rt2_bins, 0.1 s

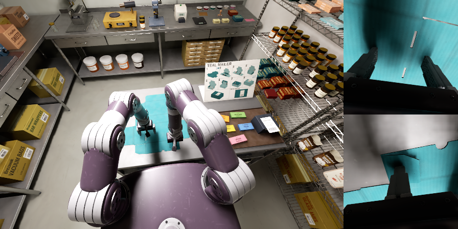R 358 -78 24, 0 0 -100, 0 100 0, 0. L 467 97 15, 0 0 -100, -2 100 0, 90. Base. Head -8 56. Camera 8 -10 891, 55 -8 -83, -14 -99 0

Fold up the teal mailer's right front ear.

0 132 125 138 128 128 133 255 128 128 128 128 128 128 10 128 128 128 128 128
